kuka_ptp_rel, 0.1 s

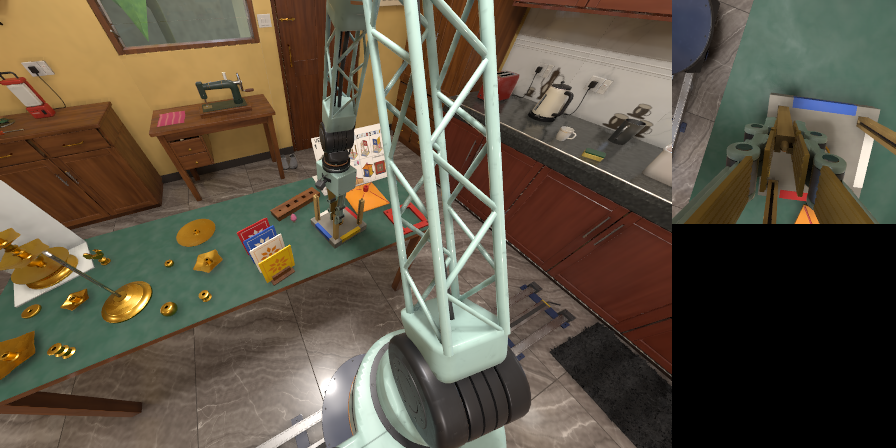R joints 8 34 128 0 18 68, 615 -84 931, 0 0 -100, 97 23 0, 17. Torso joints 158. Camera 51 177 1585, 60 -28 -75, -42 -91 0

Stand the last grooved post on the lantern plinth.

GRIP(40.4)
